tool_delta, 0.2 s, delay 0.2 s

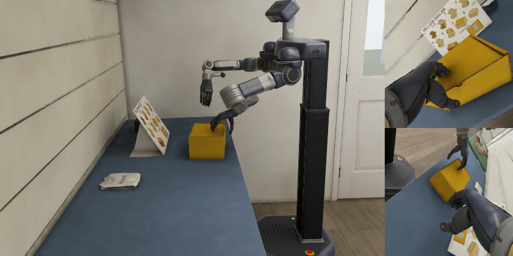R 69 516 2266, -18 98 7, 7 8 -99, 50, tips 15 14 124, 21 79 125, 4 79 125, -12 80 121, -28 82 109. L 135 597 1935, -21 98 3, 97 21 -12, 79, tips 15 1 124, 21 -94 126, 4 -94 125, -13 -94 122, -28 -94 107. Base. Camera 728, -1 29 96, 100 4 0

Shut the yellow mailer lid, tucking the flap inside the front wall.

R500499500501500500501t500501500i501501500m500500499r500500500l500500500 L500499501500500500501t500500500i500500500m499499501r500500500l500498500 B500500500
